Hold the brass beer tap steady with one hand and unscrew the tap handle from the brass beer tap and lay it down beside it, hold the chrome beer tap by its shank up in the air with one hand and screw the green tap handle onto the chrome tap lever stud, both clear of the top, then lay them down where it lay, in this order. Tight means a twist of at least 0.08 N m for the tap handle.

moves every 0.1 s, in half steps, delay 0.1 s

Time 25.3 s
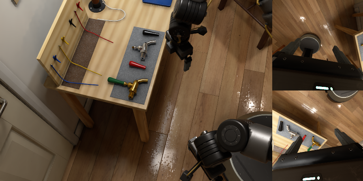C566 R520758397500600500549500413110e550659443 L532743291500600500451500587110e594655269

hold
R500504500 L500504500
R500514500e500514500 L500514500e500514500
R500528500e500530500 L500530500e500530500
R500542500e500544500 L500544500e500544500
R500554500e497550499 L500554500e497550499
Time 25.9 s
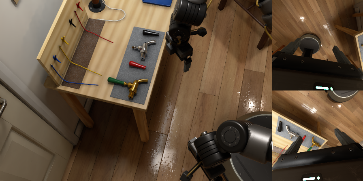C566 R520761397500600500549500413110e550662443 L532746291500600500451500587110e593657269

R502558499e495552498 L500558500e496552497
R502550499e497548499 L502550499e499546498
R500544500e500544500 L502542499e500544500
R500542500e503544501 L502540499e502542499
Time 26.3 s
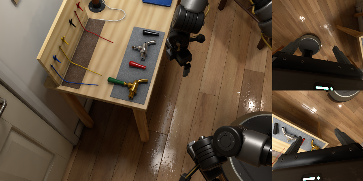C566 R520771397500600500549500413110e549671442 L532756292500600500451500587110e593667269

R502544499e500546500 L500544500e500546500
R502546499e500546500 L500546500e500546500
R500544500e500544500 L500544500e501546502
R500544500e500546500 L500546500e500546500
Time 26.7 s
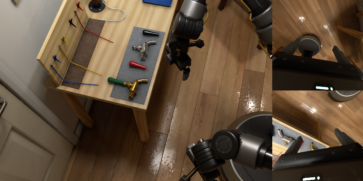C566 R520780397500600500549500413110e549680442 L532765291500600500451500587110e593676269

R500542500e500544500 L500544500e500544500
R500542500e500544500 L500542500e500544500
R500536500e504540500 L500534500e504540503
R500522500e507530501 L500522500e505530502
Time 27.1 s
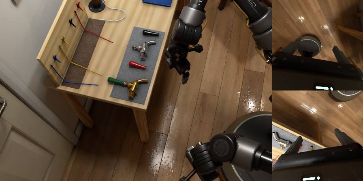C566 R520789397500600500549500413110e549689443 L532773291500600500451500587110e593684269

hold
R502500499
hold
hold
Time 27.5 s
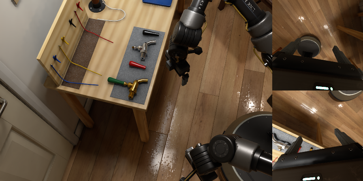C566 R520791397500600500549500413110e550692443 L532776292500600500451500587110e594688269

hold
R478498494498490501460
R453496484498480501460
R419492471496466502460
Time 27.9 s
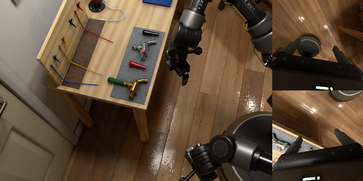C566 R519791396500600500550500414108e550693442 L532776292500600500451500587110e594688269

R396492463495456503460
R382490459495450503465
R381490460496450505500
R381488460494450506500
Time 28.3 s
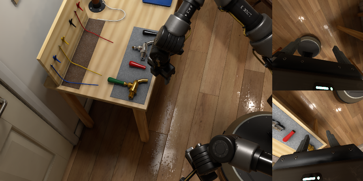C566 R501790390499600497571498430050e542691431 L532776291500600500451500587110e594688269

R383490461494450506500
R391502463495454507500
R410516469495462507500
R442530481496476505500
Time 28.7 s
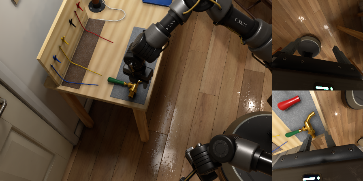C566 R478788383498600493590498457044e533692414 L532776292500600500451500587110e594688269

R473536492
R493528499499498503500
hold
hold
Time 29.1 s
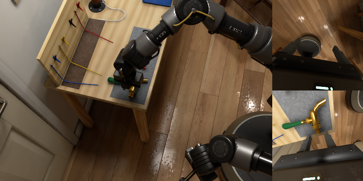C566 R470795380498600491594499467044e528698409 L532776292500600500451500587110e594688269

hold
hold
R501516497502500499496
R501532497
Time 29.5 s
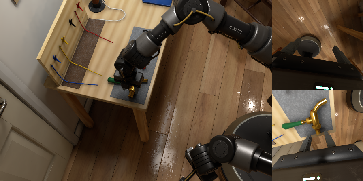C566 R470795380497600491594500467044e528698410 L532776291500600500451500587110e594688269

R500552496
R498558496
R500550496
R501532497
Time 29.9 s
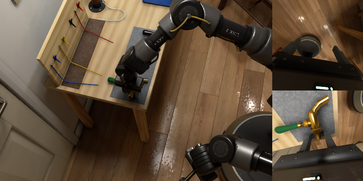C566 R470805379498600492594500467041e525703408 L532776292500600500451500587110e594688269

hold
R502504499
hold
R500500500500500500460
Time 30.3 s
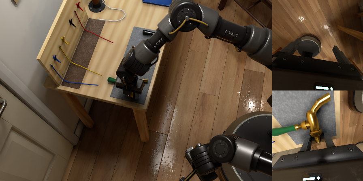C566 R470807379497600492594500467040e524705408 L532776292500600500451500587110e594688269

hold
hold
hold
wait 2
R500494500 L502500504504498503460
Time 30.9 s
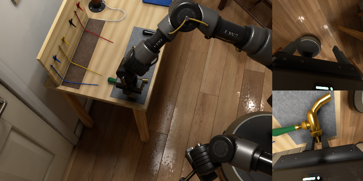C566 R470807379497600492594500467020e524705408 L532776292500600500451500587110e594688269

R500486500 L502500512506496503460
R500466500 L502500521513494507460
R502448499500498500500 L504498532518492508460
R507434501503492501500 L504496541525490512460
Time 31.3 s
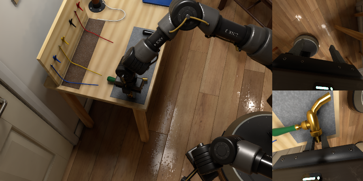C566 R470804379497600491594500467020e525704408 L532776295497600506449494586077e594688266

R515432503503484501500 L506496549530488513470
R526442506504470503500 L505496556534486516500
R536458512504460503500e526468527 L505496556535484515500
R544470515504450503500 L505494559534486513500
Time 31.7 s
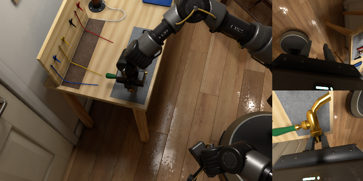C566 R474792380497600492598501481020e529696410 L533776304487596524444473578040e595690254

R548478517504444503500e525480539 L505494556536486512500
R550480516504442503500e527482538 L505494556536486512500
R550480516502442504500e528482535 L506494554536486512500
R550478516502444504500 L504494554535488511500
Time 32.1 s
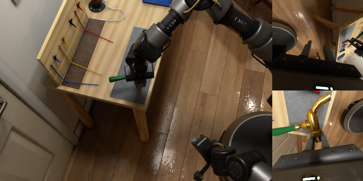C566 R482789383498600493599503513020e534692417 L534775314477588542440453565040e594696242

R550480516504444503500 L504492554537490510500
R550480516504444503500 L507492555537490510500
R550480516504442503500 L507492555539490509500
R550478516504442503500 L506492554539490509500
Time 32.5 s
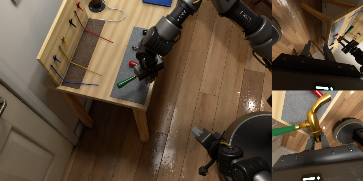C566 R492785387498600493584505554020e540687423 L535773326466572561439434544040e593705234

R550478516503442501500 L506490554538490507500
R550480516503444501500 L508492553538490507500
R550480516501442502500e534488534 L506490554538492507500
R550480516502442504500e532498542 L508490553540494506500
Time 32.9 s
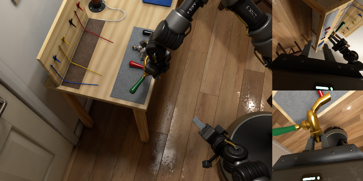C566 R502781390500600495557505582020e547682427 L536772337459552575440423521040e591718230

R550478516502444504500 L508490553540494506500
R550480516502444504500 L507492551540494506500
R550478516501442502500 L507490551540494506500
R549480515503442501500 L508488548540496506500
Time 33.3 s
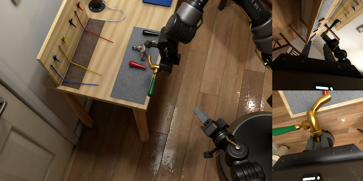C566 R512778393500600495521505598020e554681434 L537770347454530584443418498040e588735229

R550480516503442501500 L510490549537498505500
R550480516501444502500 L508490541534498504500
R547478516501444502500 L506492533528498505500
R546480514501448502500 L504494525522498504500
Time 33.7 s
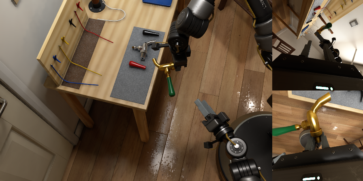C566 R521774396501600496482504598020e562678439 L538768356452508587446419477040e587754233

R541482512501454502500 L504496516514500501500
R531488511500466500500 L501498506507500501500
R520490507500476500500 L502498504
hold
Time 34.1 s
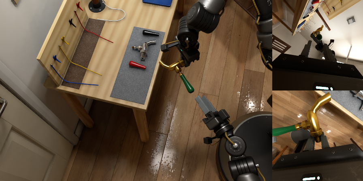C566 R528771399501600497455503589020e568676442 L539767359451500587447421470040e587763236

hold
R502498499
R502498499498500501500
hold
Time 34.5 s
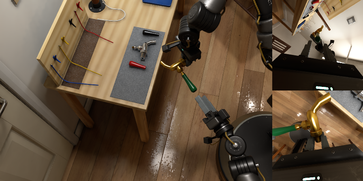C566 R529771399501600497452503588020e569676443 L539767359451500587447421470040e587763237

hold
L498500501496500509497e496488502
L496500505490500519500
L495500512481500536500
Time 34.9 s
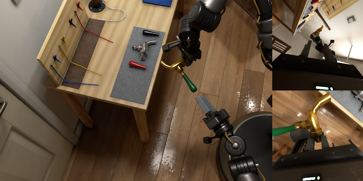C566 R529771399501600497452503588020e570676443 L539767359451500587450418472037e587762237

L493500517475500546500e485466519
L493500520474500553500e470392541
L490502519474500553500e459328576
L486500521476500545500e469340598
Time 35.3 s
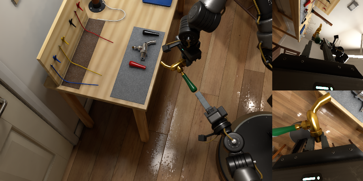C566 R529771399501600497452503588020e569676443 L537768363452499588477404486037e584753241

L481500528483500532500e482400594
L480500538491500516500e490460569
L478500539e493492554
L482500535
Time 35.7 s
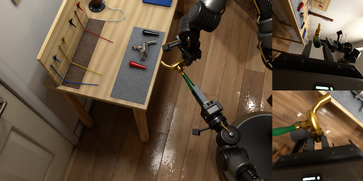C566 R529771399501600497452503588020e569676443 L534768369452499588496400497037e579730258

L486498525502500499463
L493498513
hold
hold
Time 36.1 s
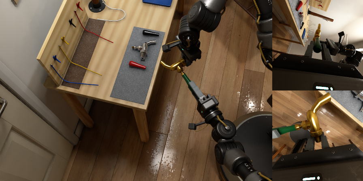C566 R529771399501600497452503588020e570676443 L531768373452498588496400496024e578732263

hold
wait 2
L500500500505500488500
L502498499514500475500
L502498499525500457500
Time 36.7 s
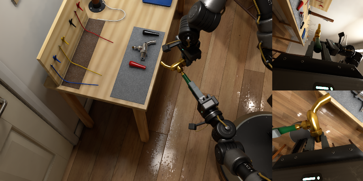C566 R529771399501600497452503588020e569676443 L531768373452499588491401494023e578732263

L502498499534500441500
L500498500545500419500e502564462
L500498500553502405500
L502498499559502395500
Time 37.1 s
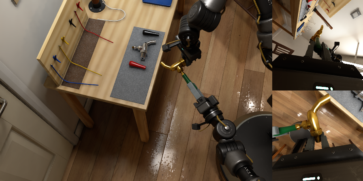C566 R529771399501600496452504588020e570676443 L531768373452500588450418472023e578738258

L502498499560502393500
L503498501560502393500
L503498501559502391500e511562487
L503498501560502393500
